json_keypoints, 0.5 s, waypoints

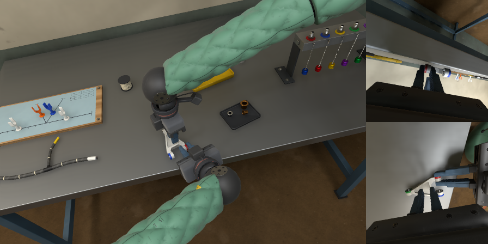R 812 -235 50, 0 0 -100, -93 36 0, 16. L 769 -239 18, 84 -32 -44, 36 93 0, 14. Camera 455 41 670, 46 -42 -78, -76 -64 -11
{"right": {"points": [812.4, -235.2, 169.6, 829.1, -241.8, 49.6, 795.7, -228.8, 49.6]}, "left": {"points": [668.0, -200.0, 70.8, 774.6, -223.2, 18.1, 762.4, -254.7, 18.0]}}

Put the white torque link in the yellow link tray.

{"right": {"points": [812.9, -232.5, 169.2, 830.0, -238.9, 49.2, 796.6, -225.9, 49.2]}, "left": {"points": [667.7, -200.2, 70.9, 771.9, -229.8, 18.4, 764.7, -248.5, 18.3]}}
